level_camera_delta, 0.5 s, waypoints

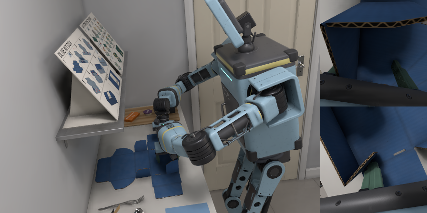R -69 865 1352, -2 94 -33, -99 3 12, 0. L -57 871 1221, -3 94 35, -100 0 -9, 83. Base. Camera 1759, -5 43 90, 99 11 0

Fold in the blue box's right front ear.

R494499471496475503500 L502509500500501496501 B500500500
